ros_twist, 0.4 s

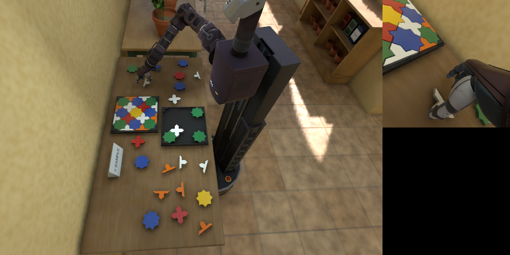R 393 -395 49, -1 1 -100, 100 -4 -1, 49, tips 13 -2 105, 13 81 106, 5 37 62, -8 34 55, -18 33 49. Base. Camera 448 542 979, -21 -49 -85, -95 31 6

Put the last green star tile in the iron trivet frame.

twist: {linear: {x: 0.069, y: -0.250, z: -0.002}, angular: {x: 0.00, y: 0.00, z: -1.41}}
gripper: {position: 0.049}
thumb: {thumb_x: 0.000, thumb_y: 0.000, thumb_z: 0.000}
index: {index_x: 0.000, index_y: 0.000, index_z: 0.000}
middle: {middle_x: 0.000, middle_y: 0.000, middle_z: 0.000}
ring: {ring_x: 0.000, ring_y: 0.000, ring_z: 0.000}
little: {little_x: 0.000, little_y: 0.000, little_z: 0.000}
cmd_vel: {linear: {x: 0.000, y: 0.000}, angular: {z: 0.000}}
